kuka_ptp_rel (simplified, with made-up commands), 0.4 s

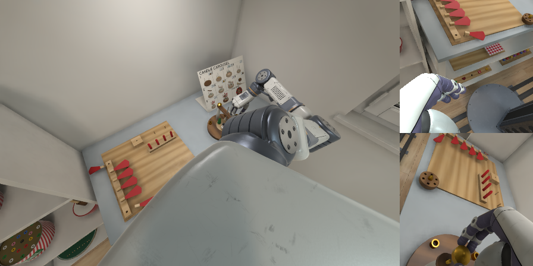R joints -49 44 62 87 99 -93 -90, 182 -610 964, 0 1 -100, 65 76 1, 21, tips 14 29 124, 23 66 125, 6 65 125, -10 43 56, -22 41 51. L joints -57 39 48 133 95 -92 -11, 151 333 1006, -57 -37 -74, -79 49 37, 96, tips 15 12 123, 21 -106 124, 4 -106 125, -13 -107 122, -28 -104 102. Torso joints 821. Base. Head -58 55. Camera 88 -61 1521, 30 -49 -82, -85 -53 0

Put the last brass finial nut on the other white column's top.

R: PTP_REL {A1 1.03, A2 -0.46, A3 -1.94, A4 -1.45, A5 -0.84, A6 1.07, A7 -1.65}
R: GRIP(6.8)
L: PTP_REL {A1 -0.03, A2 -0.05, A3 0.04, A4 -0.01, A5 0.01, A6 -0.01, A7 -0.07}
